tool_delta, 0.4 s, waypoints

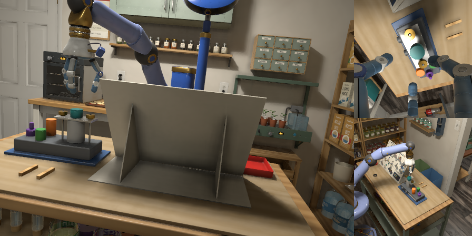R -303 82 780, -1 100 2, -86 0 -51, 66, tips 0 -47 147, 33 19 147, -33 19 147. Base. Camera 313, 2 18 98, 99 -11 0

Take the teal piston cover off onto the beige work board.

R513506518499502515459t500522495i476487491m524487491 B500500500
